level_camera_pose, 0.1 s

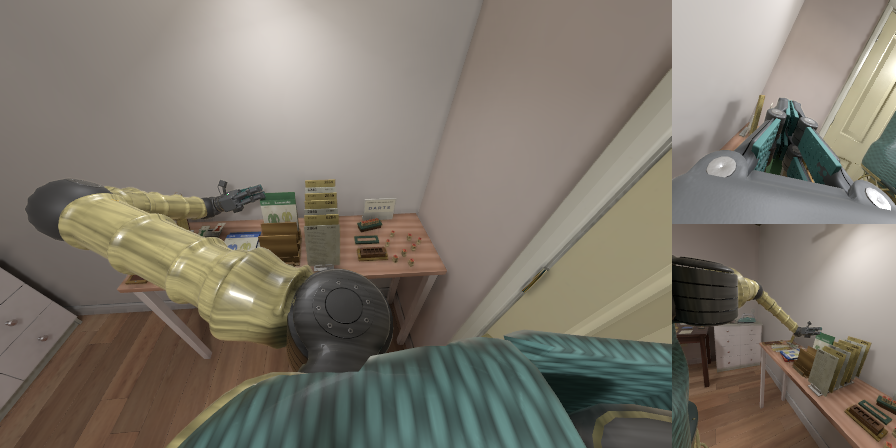R -300 481 742, 96 -27 11, 7 -17 -98, 0. Head -85 41. Camera 715, 0 66 75, 100 0 0
R425620436596473511507483402000 E500500

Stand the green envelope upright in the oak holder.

R425620436596474511507483402017 E501500
